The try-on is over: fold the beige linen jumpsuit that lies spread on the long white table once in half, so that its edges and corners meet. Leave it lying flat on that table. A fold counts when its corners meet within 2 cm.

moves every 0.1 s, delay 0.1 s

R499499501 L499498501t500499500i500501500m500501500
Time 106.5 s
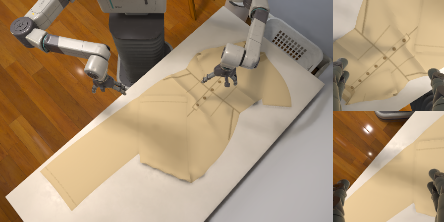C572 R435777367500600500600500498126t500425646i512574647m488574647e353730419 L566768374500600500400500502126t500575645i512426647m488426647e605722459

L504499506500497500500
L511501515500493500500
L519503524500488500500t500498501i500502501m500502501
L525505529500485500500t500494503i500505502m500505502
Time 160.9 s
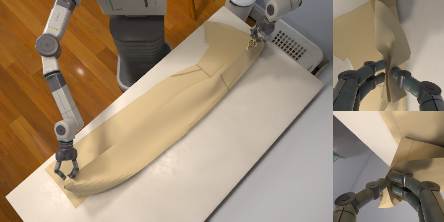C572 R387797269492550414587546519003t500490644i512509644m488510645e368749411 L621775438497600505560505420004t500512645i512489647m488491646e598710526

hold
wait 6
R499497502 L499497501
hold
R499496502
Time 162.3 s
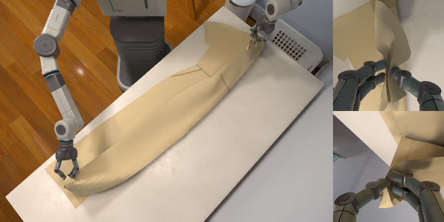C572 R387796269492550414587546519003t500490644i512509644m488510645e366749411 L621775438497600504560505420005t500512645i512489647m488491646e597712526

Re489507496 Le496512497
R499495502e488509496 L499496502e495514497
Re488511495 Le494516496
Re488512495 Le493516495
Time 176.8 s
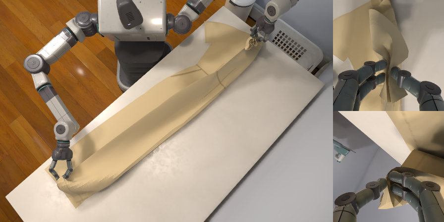C572 R376807269490531406585552508003t500490644i512509644m488510645e336787409 L621775438497600504560505420003t500511645i512490646m488491645e582743517

hold
hold
hold
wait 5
R507482495505500498500
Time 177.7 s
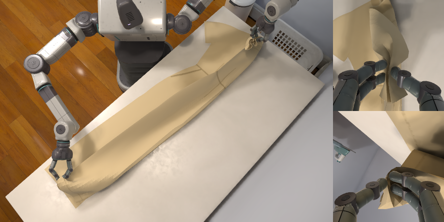C572 R376807269490531406585552508003t500490644i512509644m488510645e336787409 L621775438497600504560505420003t500511645i512490646m488491645e582743517

R516466490510499497500e520470482
R524459487512499496500
R523469487513499496500
R525477486511499496500 Lt500482491i500514494m500512495
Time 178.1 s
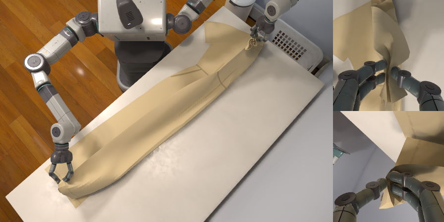C572 R383796264493544411588546516003t500490643i512509644m488510645e342778404 L621774438497600504560505420003t500511645i512490646m488491645e582743517

R526481483508499496500 Lt500488494i500509496m500507497
R526487481505500497500 Lt500491496i500507497m500505498
R527489480503500497500
R526492480501500497500 Lm500506498
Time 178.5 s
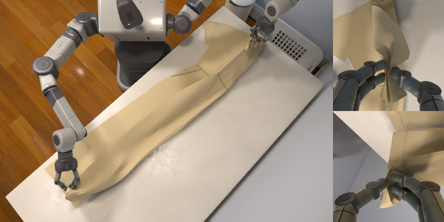C572 R394789256497554416590539522003t500490643i512509644m488510645e357771395 L621775437497600505560505420004t500512645i512489646m488491646e582743517

R525495480499501497500
R521503483495501497500
R518510485490501498500
R509516491492501499500
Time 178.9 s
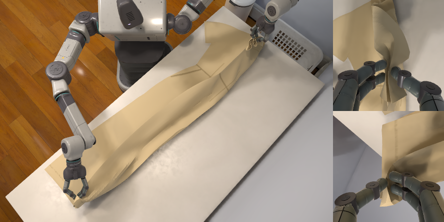C572 R404789247499551414591536520003t500490643i512509644m488510645e373772389 L621775438497600504560505420004t500512645i512489646m488491646e582743517

R503516498e504510498
R496514504500500500500
R492515508503500500500
R489513512504500501500
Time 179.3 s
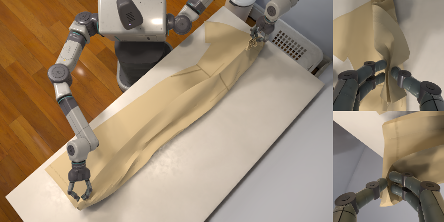C572 R405797246498548412591536518003t500490643i512509644m488510645e373776388 L621775438497600504560505420004t500512645i512489646m488491646e582743517

R484512515503500502500
R480510519503500502500
R477509522503500503500
R476507523503500503500
